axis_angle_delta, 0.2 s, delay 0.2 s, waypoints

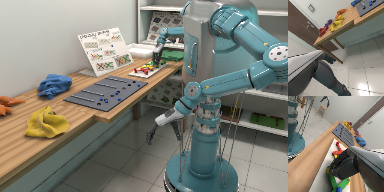R 192 -535 52, 0 0 -100, 72 69 0, 2, tips 15 37 124, 24 52 125, 6 54 125. L 348 400 27, 0 0 -100, -100 0 0, 96, tips 15 12 123, 21 -106 124, 4 -106 125. Base. Camera 540 1181 569, -13 -90 -41, -99 14 0

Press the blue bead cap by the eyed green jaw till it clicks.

right position: -0.1 0.0 -1.6; rotation: 0.05 0.97 -0.22 0.1; gripper: 0.0; thumb: 0.0 0.6 -0.2; index: -0.1 -0.4 -0.1; middle: 0.0 -0.4 -0.1
left position: 0.0 0.0 0.0
base: 0.0 0.1 0.0
